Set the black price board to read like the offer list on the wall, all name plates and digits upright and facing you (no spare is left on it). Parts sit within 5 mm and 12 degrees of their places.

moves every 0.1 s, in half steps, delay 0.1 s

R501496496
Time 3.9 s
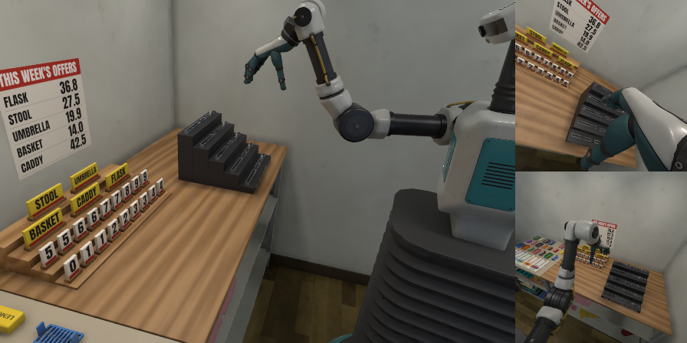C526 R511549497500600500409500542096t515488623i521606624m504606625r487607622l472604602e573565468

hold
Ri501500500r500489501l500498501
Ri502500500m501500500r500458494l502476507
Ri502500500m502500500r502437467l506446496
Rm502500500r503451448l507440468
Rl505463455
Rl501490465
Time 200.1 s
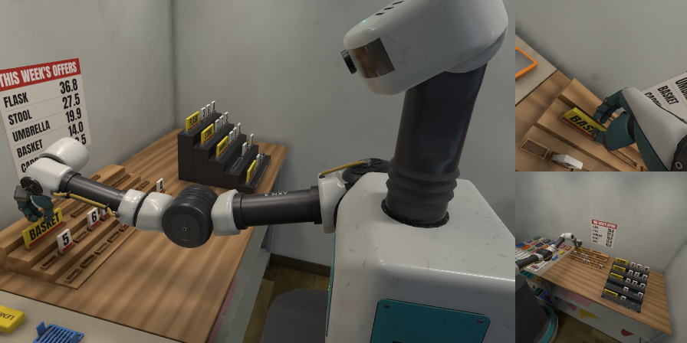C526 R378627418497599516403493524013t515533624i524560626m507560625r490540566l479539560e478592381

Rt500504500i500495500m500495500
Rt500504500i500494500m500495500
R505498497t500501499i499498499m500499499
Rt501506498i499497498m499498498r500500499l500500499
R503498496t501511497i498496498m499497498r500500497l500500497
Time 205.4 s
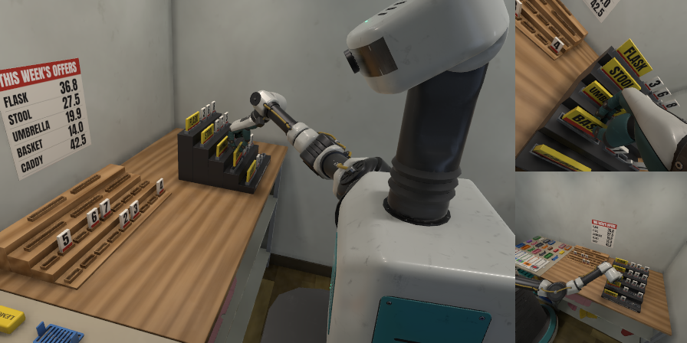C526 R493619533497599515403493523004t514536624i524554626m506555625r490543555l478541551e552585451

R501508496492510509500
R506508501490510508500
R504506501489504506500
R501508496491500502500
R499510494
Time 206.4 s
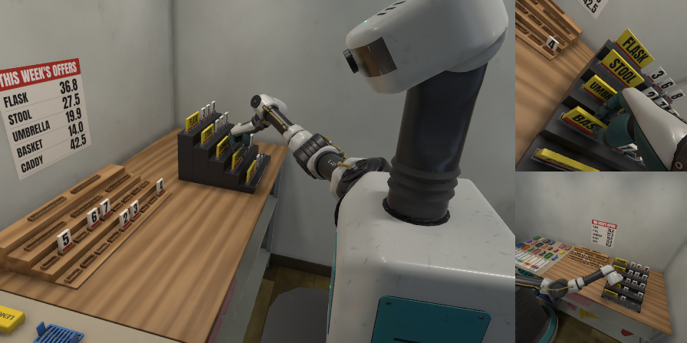C526 R493624535493599510405491529004t514536624i524554626m506556625r490543555l478541551e548585451

R501500486
R502498490504498501500
R501496494
hold
Rt502510497m500496499
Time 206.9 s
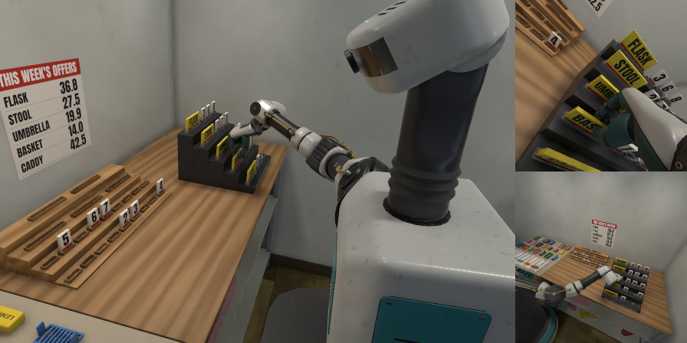C526 R492625534494599516404490528004t514536624i524554626m506556625r490543555l478541551e557586451

R503498493t501505499i499497499m500498499
Rt500499500i500501500m500501500
R503498494t500498500i500503500m500503500
Rt500496500i500505500m500505500
R503490494t501493500i500510500m500507500r500499502l500499501
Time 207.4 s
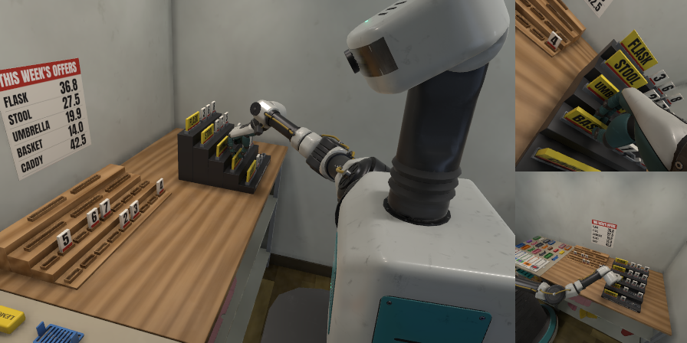C526 R492625534494599515404490528008t514534624i524556626m507558625r490543555l478541551e557586451

R503476493t501496500i500507500r500498506l500498505
R503450493r500499504l500499504
R502428488498500498500r500499507l501499506
R493414474493498493500
R479416451489494484500r500499504l501499504
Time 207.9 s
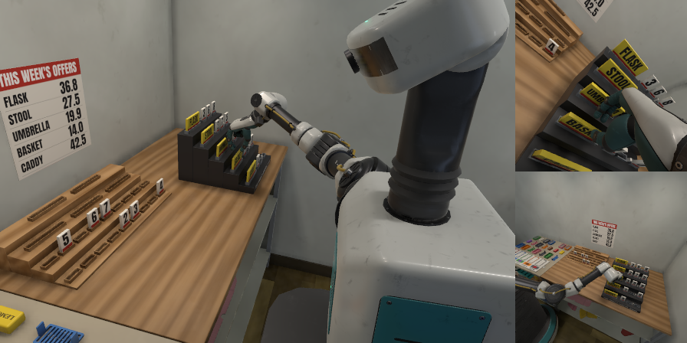C526 R492616533495599515404491528020t515529624i524564626m507564626r490541563l478539557e556584451

R457434427487492481500l500500502
R437458411489494482500r500500501l500500501
R424482404493496484500r500500501
R420494408496496489500
R415502411501498494500
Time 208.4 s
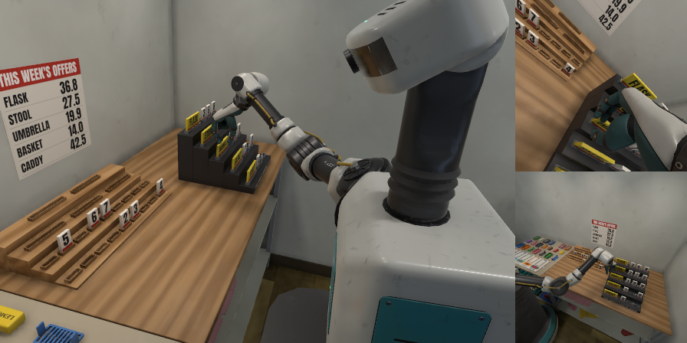C526 R479605515508599507403507523020t515529624i524564626m507564626r490540566l479539559e543586450

R415506413
R413510412504500501500
R413510412506500501500
R413510412507500503500
R415512413507500503500
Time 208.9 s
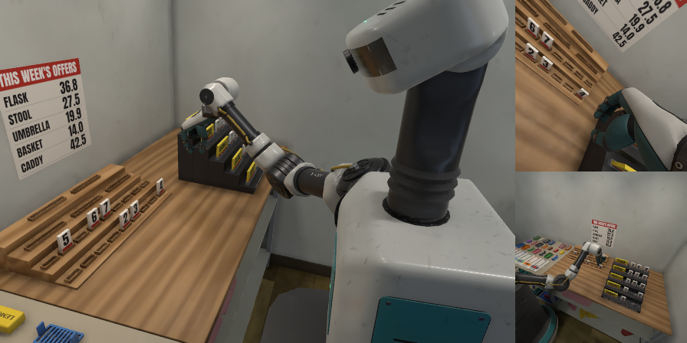C526 R458607494510599510403507523020t515529624i524564626m507564626r490540566l479539559e530597443

R416514413506500503500
R417514411506500503500
R418514407506500503500
R422516406507500503500
R424516404506500503500
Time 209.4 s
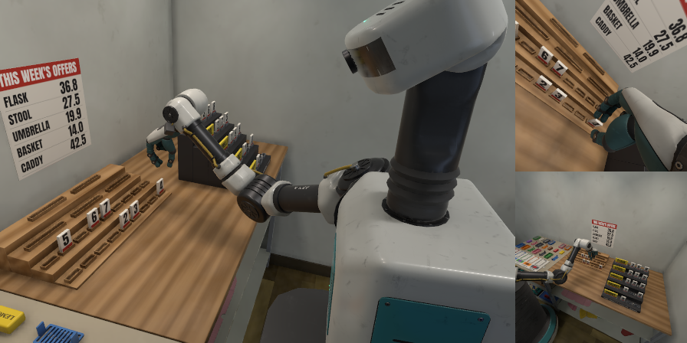C526 R437612473507599515403503524020t515529624i524564626m507564626r490540566l479539559e513607428

R427518403506500503500
R429516401506500503500
R429518401506500503500
R431518400506500503500
R431518400507500503500
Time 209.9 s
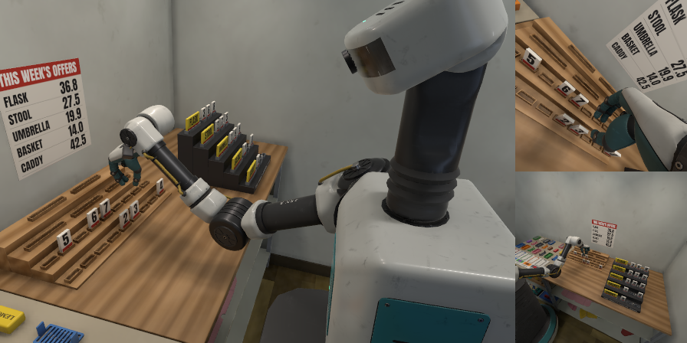C526 R419617450505598519403500524020t515529624i524564626m507564626r490540566l479539559e498613406

R434516398507500503500
R433516400507500503500
R433520400507500505500
R433522400507500505500
R440524409507500503500
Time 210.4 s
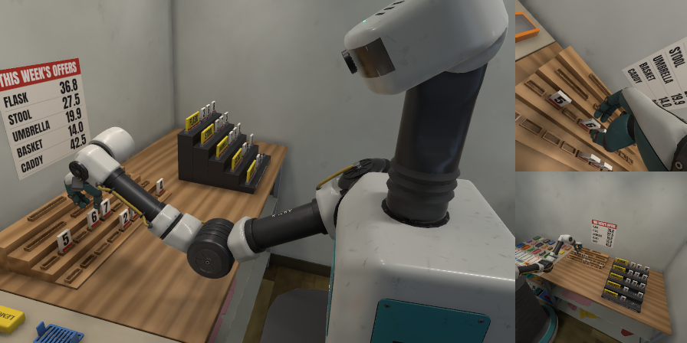C526 R402622426502597525403496524020t515529624i524564626m507564626r490540566l479539559e489613384

R450526421506500503500
R465528447504500503500
R483526470
R496518491
hold
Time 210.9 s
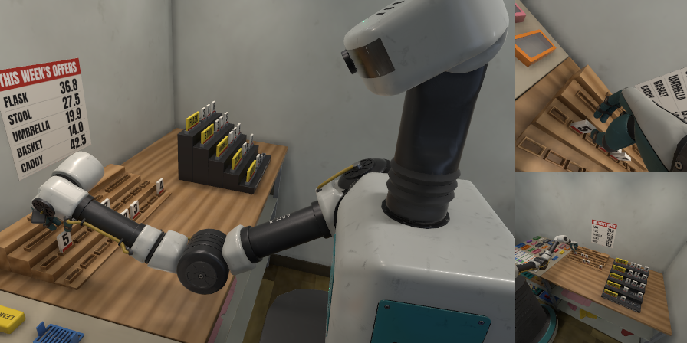C526 R392629412500596528403493524020t515529624i524564626m507564626r490540566l479539559e486611372

hold
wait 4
R502496502
hold
hold
hold
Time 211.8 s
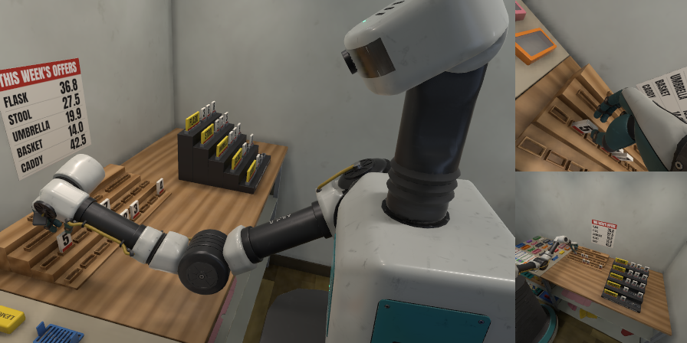C526 R392630413500596528403493524020t515529624i524564626m507564626r490540566l479539559e487611372

R503506496
R503518496t500505500i500493500m500494500
R503526496
R500522498t500505500i500493499m500494500
R502514498t500504500i500493499m500494500
